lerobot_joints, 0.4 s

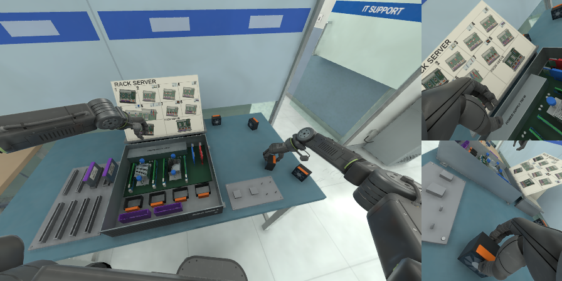R joints 63 41 -78 52 116 -62 -81, 586 -267 47, 0 0 -100, 22 97 0, 32, tips 13 17 104, 19 61 105, 7 61 105, -8 28 56, -18 34 44. L joints 112 69 -122 108 66 -49 50, 545 330 216, 0 0 -100, -100 0 0, 18, tips 13 -24 104, 20 -54 105, 6 -55 105, -8 -34 56, -18 -33 50. Torso joints 768. Base. Camera 135 7 633, 69 6 -72, 8 -100 0
{"right_j1.pos": 63.3, "right_j2.pos": 41.1, "right_j3.pos": -78.1, "right_j4.pos": 52.4, "right_j5.pos": 116.3, "right_j6.pos": -62.2, "right_j7.pos": -81.2, "right_grip.pos": 39, "right_thumb_x.pos": 12.7, "right_thumb_y.pos": 16.7, "right_thumb_z.pos": 104.4, "right_index_x.pos": 19.4, "right_index_y.pos": 60.8, "right_index_z.pos": 105.1, "right_middle_x.pos": 6.5, "right_middle_y.pos": 61.0, "right_middle_z.pos": 104.8, "right_ring_x.pos": -8.2, "right_ring_y.pos": 27.6, "right_ring_z.pos": 56.4, "right_little_x.pos": -18.1, "right_little_y.pos": 33.7, "right_little_z.pos": 43.5, "left_j1.pos": 112.0, "left_j2.pos": 69.1, "left_j3.pos": -122.0, "left_j4.pos": 108.2, "left_j5.pos": 65.5, "left_j6.pos": -49.1, "left_j7.pos": 50.0, "left_grip.pos": 22, "left_thumb_x.pos": 12.8, "left_thumb_y.pos": -24.3, "left_thumb_z.pos": 104.1, "left_index_x.pos": 19.8, "left_index_y.pos": -54.3, "left_index_z.pos": 104.8, "left_middle_x.pos": 5.7, "left_middle_y.pos": -54.6, "left_middle_z.pos": 104.9, "left_ring_x.pos": -8.4, "left_ring_y.pos": -33.6, "left_ring_z.pos": 55.8, "left_little_x.pos": -17.9, "left_little_y.pos": -33.1, "left_little_z.pos": 49.7, "t1.pos": 768.2, "forward.pos": 0.0, "left.pos": 0.0, "turn_left.pos": 0.0}

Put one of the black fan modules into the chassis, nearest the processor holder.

{"right_j1.pos": 70.0, "right_j2.pos": 47.9, "right_j3.pos": -81.5, "right_j4.pos": 66.3, "right_j5.pos": 115.6, "right_j6.pos": -61.3, "right_j7.pos": -69.8, "right_grip.pos": 21, "right_thumb_x.pos": 17.8, "right_thumb_y.pos": 58.3, "right_thumb_z.pos": 85.9, "right_index_x.pos": 17.3, "right_index_y.pos": 38.8, "right_index_z.pos": 98.0, "right_middle_x.pos": 4.7, "right_middle_y.pos": 39.7, "right_middle_z.pos": 95.9, "right_ring_x.pos": -8.2, "right_ring_y.pos": 27.7, "right_ring_z.pos": 56.5, "right_little_x.pos": -17.6, "right_little_y.pos": 33.8, "right_little_z.pos": 44.0, "left_j1.pos": 112.1, "left_j2.pos": 69.2, "left_j3.pos": -121.9, "left_j4.pos": 108.3, "left_j5.pos": 65.6, "left_j6.pos": -49.2, "left_j7.pos": 49.9, "left_grip.pos": 22, "left_thumb_x.pos": 12.9, "left_thumb_y.pos": -24.8, "left_thumb_z.pos": 104.1, "left_index_x.pos": 19.8, "left_index_y.pos": -55.1, "left_index_z.pos": 105.7, "left_middle_x.pos": 5.8, "left_middle_y.pos": -54.5, "left_middle_z.pos": 104.9, "left_ring_x.pos": -8.7, "left_ring_y.pos": -33.2, "left_ring_z.pos": 55.9, "left_little_x.pos": -17.7, "left_little_y.pos": -33.0, "left_little_z.pos": 49.7, "t1.pos": 767.7, "forward.pos": 0.0, "left.pos": 0.0, "turn_left.pos": 0.0}
